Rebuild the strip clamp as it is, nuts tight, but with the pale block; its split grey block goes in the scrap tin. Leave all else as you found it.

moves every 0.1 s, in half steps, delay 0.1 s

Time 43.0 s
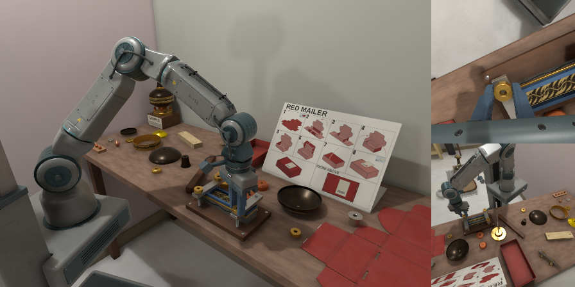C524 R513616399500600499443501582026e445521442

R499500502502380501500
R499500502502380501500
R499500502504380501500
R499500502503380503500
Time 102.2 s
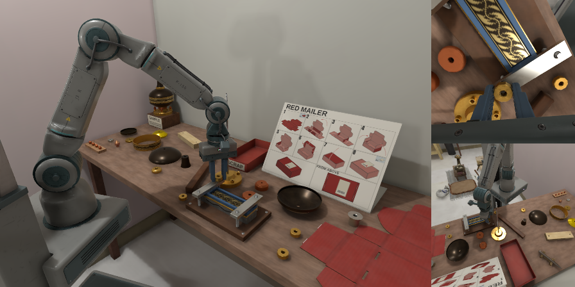C524 R500616441500600500405500469026e428508436

R500498500502384501500
R500498500502382501500
R500498500502384501500
R500498500502384501500
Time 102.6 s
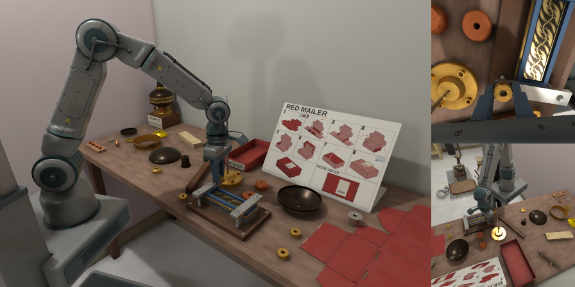C524 R500616441500600499465499406026e428507432

R500498500501384502500
R500498500501384502500e506502471
R500498500503384503500
R500498500501384502500
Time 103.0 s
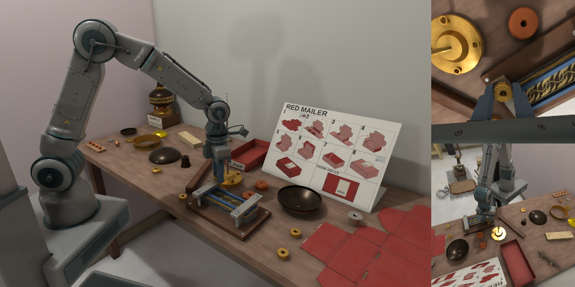C524 R500616441501600499533499406026e429507428

R500498500501384502500
R500498500501384502500
R500498500501382502500
R500498500501382502500
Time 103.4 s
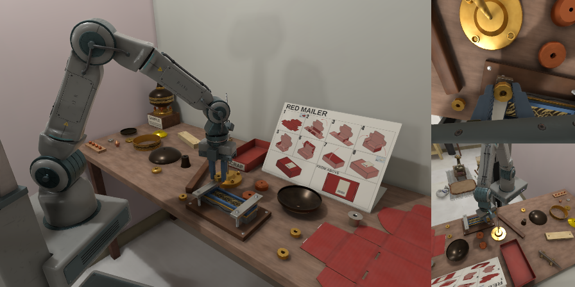C524 R500616442501600500595499468026e429507423

R500498500501384504500
R500498500501384504500
R501498498499384504500e509508467
R502498499499384502500
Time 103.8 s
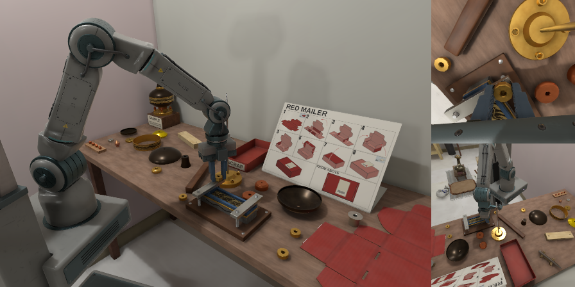C524 R500616442501600500588499547026e430508419

R502498499499384502500
R502498499499384502500
R502498501499384502500
R502498501499390502500
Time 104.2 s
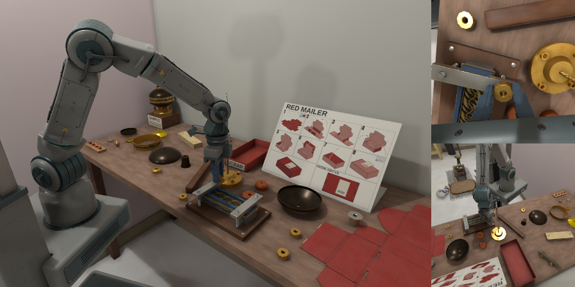C524 R500616441501600501537499593026e431509412

R502498501499400502500e513514462
R502498501499430502500
R502498501499462502511e510512474
hold
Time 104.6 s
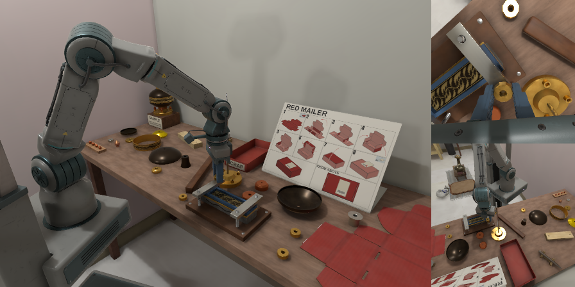C524 R500616441500600500469500595028e433511406

hold
hold
R500502500500508500500
R500502500500544500500
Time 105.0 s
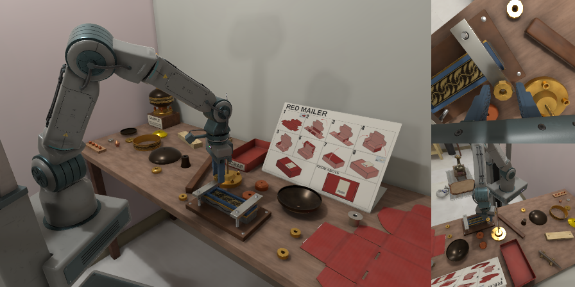C524 R500615441500600500466500594037e434512404

R500500500498586499500
R498500501498610499500
R500500500498614499500
R500500500500614500500
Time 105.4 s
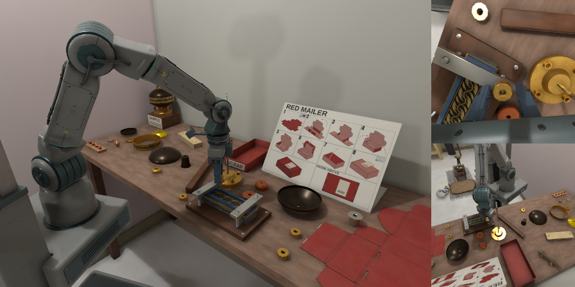C524 R500616442500600500524500597037e433511409

R500498500500614500500
R498500499498616499500e493494523
R500500500498616499500
R500500500498616499500
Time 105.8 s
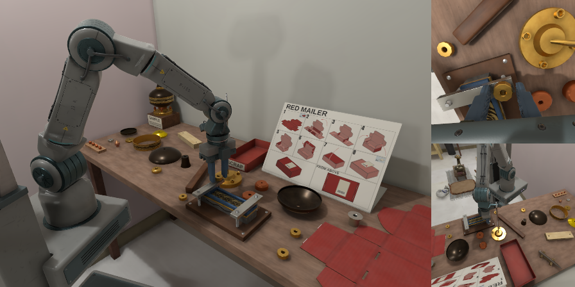C524 R500616442500600500586500551037e431509415

R500498500500614500500
R500500500500614500500
R500500500498614499500
R500500500498614499500
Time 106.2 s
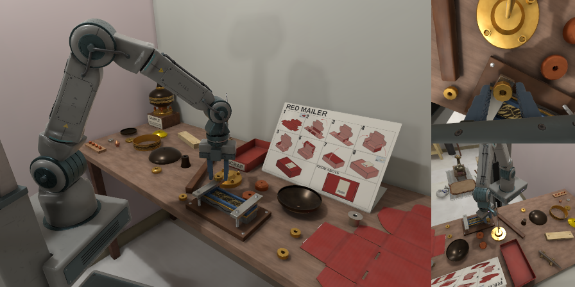C524 R500616441500600500596500474037e430508420

R500500500498614499500
R500500500500616500500
R499500502500616500500
R500500500500614500500e498498516
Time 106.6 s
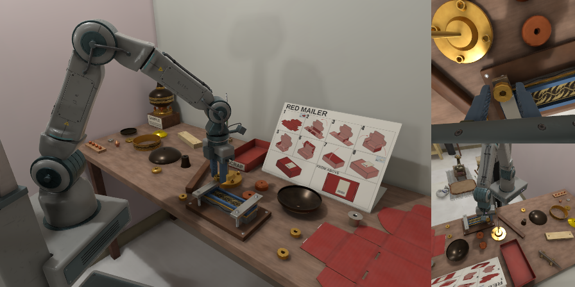C524 R500616441500600500557500418037e429508425

R500500500498614499500
R501500498498614499500
R499500502500616500500
R498500499500616500500
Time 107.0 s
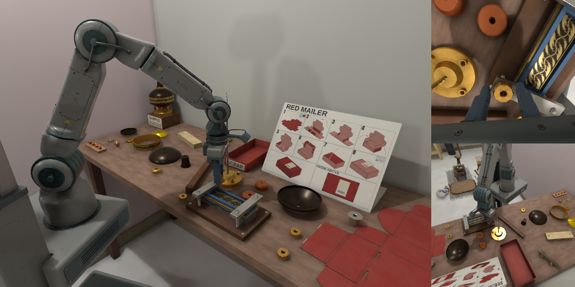C524 R500616441500600500471500404037e429507429

R500500500500608500500
R500500500498570499500
hold
R500500500500504500500
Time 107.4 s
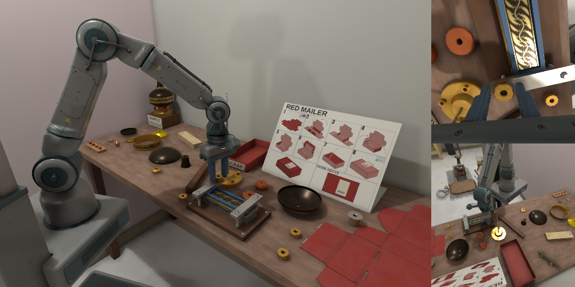C524 R500616441500600500421500438037e428507433

hold
hold
R500500500500500500463
hold
hold
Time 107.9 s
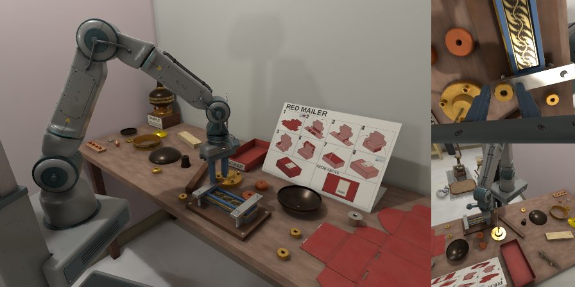C524 R500616442500600500421500438037e428507433

hold
R500500500500476500500
R500500500500434500500e502498480
R500498500502400501500
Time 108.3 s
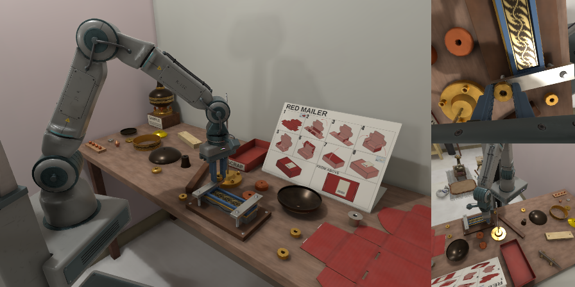C524 R500616441500600500424500435026e428507433

R500498500502386501500
R500498500502384501500
R500500500502384501500
R500500500502386501500
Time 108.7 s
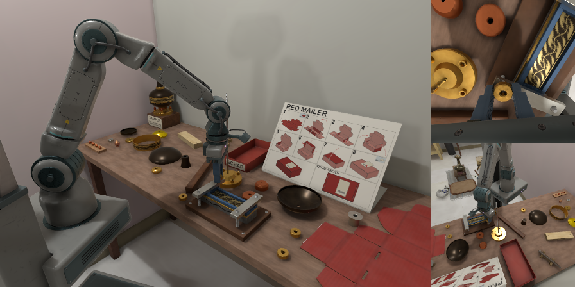C524 R500616441500600500488500401026e428507429

R500500500502386501500
R500500500501386502500
R500498500501384502500
R500498500501384502500e507504469
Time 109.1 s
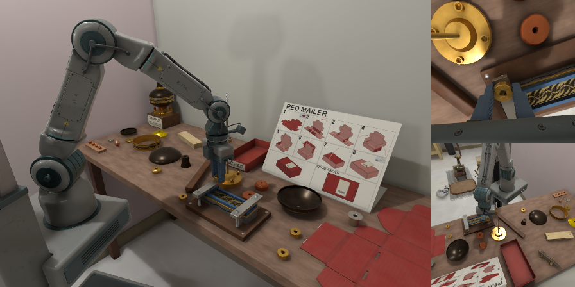C524 R500616441501600499562499422026e429507425

R500498500501386502500
R500498500501386502500
R500498500501384504500
R500498500501384504500
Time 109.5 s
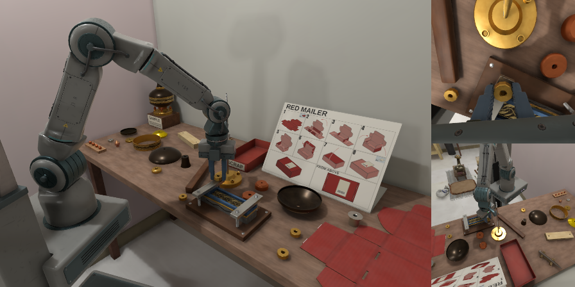C524 R500616441501600500598499480026e430508419

R500498500501384502500
R500498500499386502500
R502498501499386502500
R502498501499384502500e512512464
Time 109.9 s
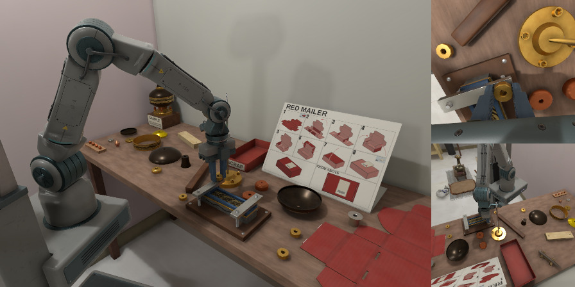C524 R500616441501600500576499565026e431509415

R502498501499384502500
R502498501499388502500
R502498501499394502500
R502498501499416502500
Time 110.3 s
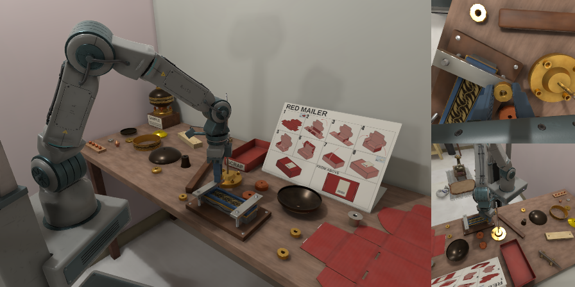C524 R500615441501600500507500600026e433511408

R502498501499448502500e508510477
R502498501500478500511
R502498501500492500500
hold
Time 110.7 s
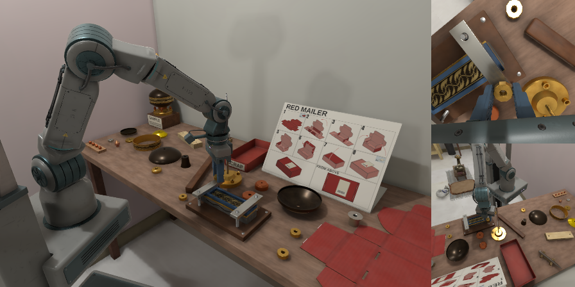C524 R500615441500600500466500594038e434512403

hold
R500502500499526502500
R498502499500568500500
R500500500498600499500
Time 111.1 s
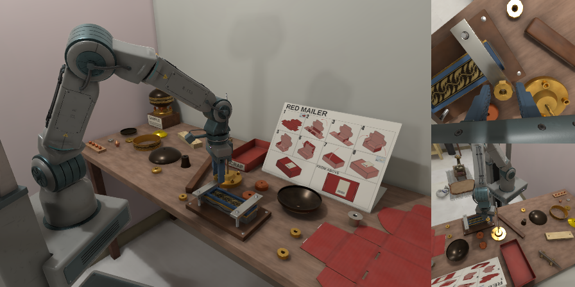C524 R500615441500600500466500594037e434512404

R498498499498612499500
R500500500500614500500e494492527
R500500500500616500500
R500500500498616499500
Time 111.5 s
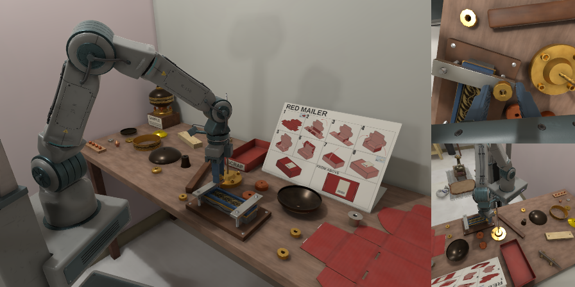C524 R500615442500600500542500591037e432510410

R499500502498616499500
R498500499498614499500
R501500498500614500500
R500500500500614500500
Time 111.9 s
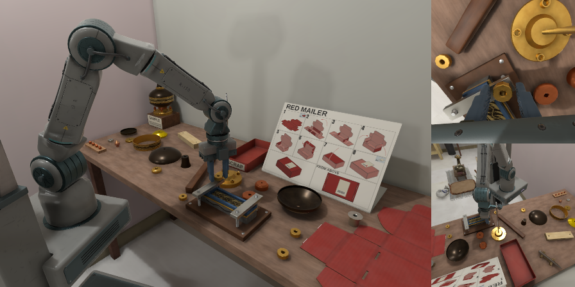C524 R500615441500600500594500533037e431509416

R500500500498616499500
R500498500498616499500e496498520
R500498500500614500500
R500500500500614500500
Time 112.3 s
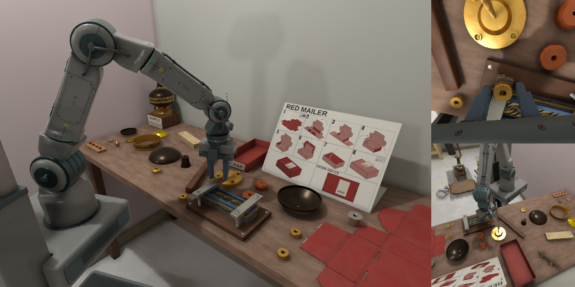C524 R500615442500600500589500455037e430508421

R499500502498614499500
R499500502498616499500
R501500498500616500500
R498500499500614500500
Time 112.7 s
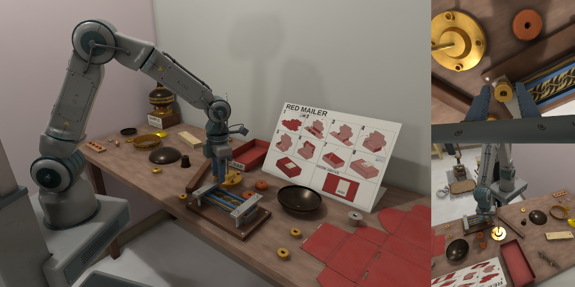C524 R500615442500600500540500408037e429507426

R500500500500614500500
R499500502498614499500e498500516
R500500500498616499500
R500500500500592500500
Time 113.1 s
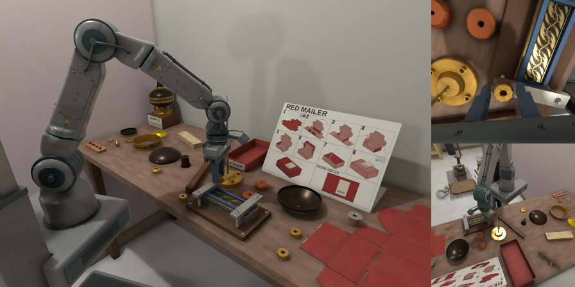C524 R500615442500600500453500412037e428507430

R500500500500548500500
R501500498500514500500
hold
hold
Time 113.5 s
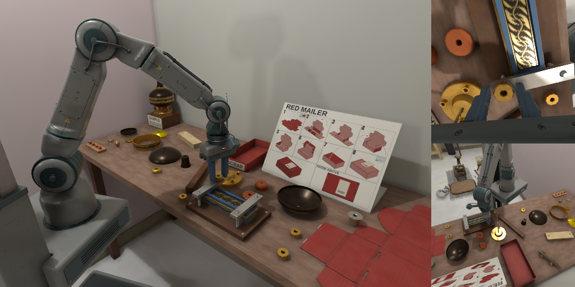C524 R500615441500600500421500439037e428507432

R500500500500500500462
hold
hold
hold
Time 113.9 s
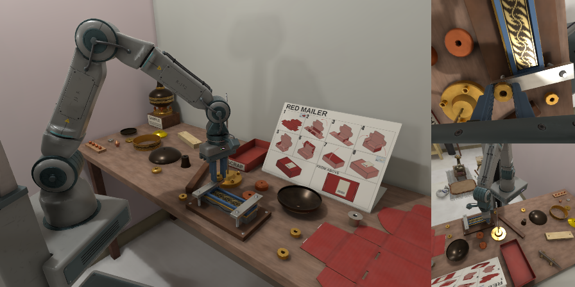C524 R500615441500600500421500439027e428507432

R499500502500476500500
R499500502500432500500
R499500502502398501500
R500500500502386501500
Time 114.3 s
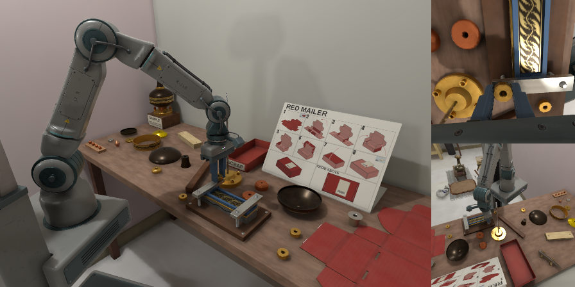C524 R500615441500600500434500425026e428507431

R500500500502386501500
R500500500502386501500
R500500500502384501500
R500500500501384502500e506502471
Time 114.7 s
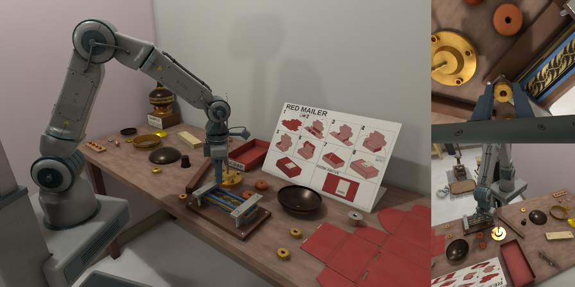C524 R500615441501600499517499402026e428507427

R500500500501386502500
R500500500501386502500
R500500500501386502500
R500500500501384502500
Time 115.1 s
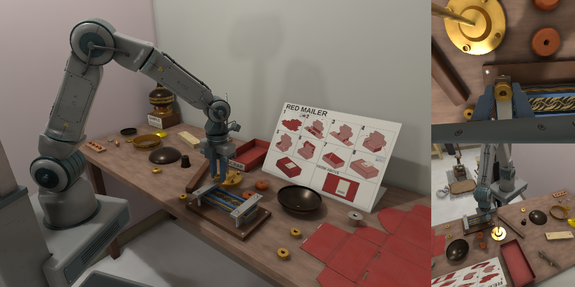C524 R500615442501600499583499444026e429508422

R500500500501384502500
R500500500501384502500
R501500498501386504500e511508468
R501500498501386504500
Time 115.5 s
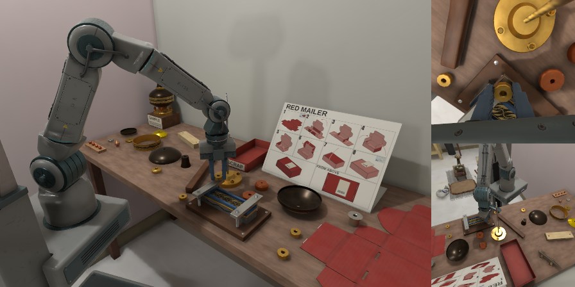C524 R500615442501600500598499521026e430508418

R502500499499384504500
R502500499499384502500
R502500499499386502500
R502500499499386502500
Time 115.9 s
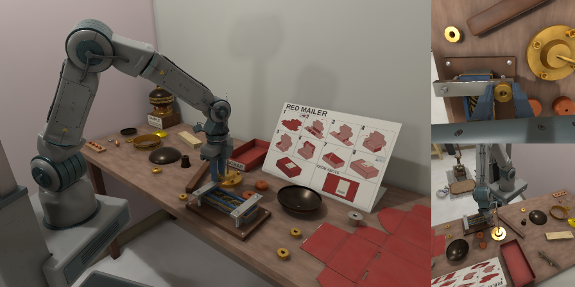C524 R500615442501600500554499584026e431509412

R502500499499388502500e512514464
R502498499499392502500
R502498501500416500500
R502500501500450500500e509512476
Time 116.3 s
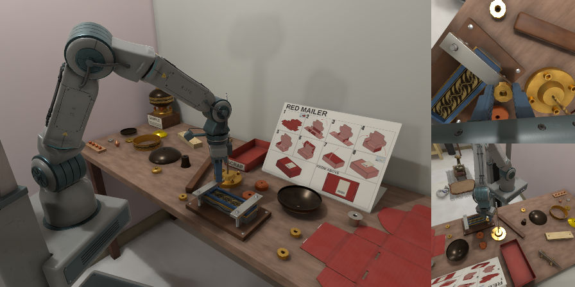C524 R500615441500600500489500599026e433511405

R504498501500478500511
R504498501500492500500
R502500501
hold
